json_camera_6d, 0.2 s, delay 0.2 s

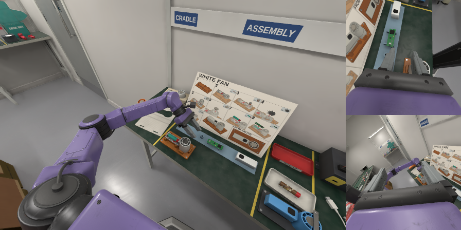R 275 41 119, -58 -53 62, 77 -13 62, 94. L 116 88 659, 61 78 15, -59 58 -56, 44. Base. Camera 1544, 0 -70 -72
{"right": {"position": [0.275, 0.041, 0.119], "rotation": [0.252, -0.838, -0.483, 0.773, -0.126, 0.622], "gripper": 0.094}, "left": {"position": [0.116, 0.088, 0.659], "rotation": [0.524, -0.252, -0.814, -0.593, 0.578, -0.561], "gripper": 0.044}, "base": [0.000, 0.000, 0.000]}

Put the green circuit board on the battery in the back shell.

{"right": {"position": [0.275, 0.042, 0.119], "rotation": [0.252, -0.838, -0.484, 0.772, -0.127, 0.622], "gripper": 0.094}, "left": {"position": [0.214, 0.115, 0.672], "rotation": [0.517, -0.280, -0.809, -0.575, 0.586, -0.571], "gripper": 0.044}, "base": [0.000, 0.000, 0.000]}
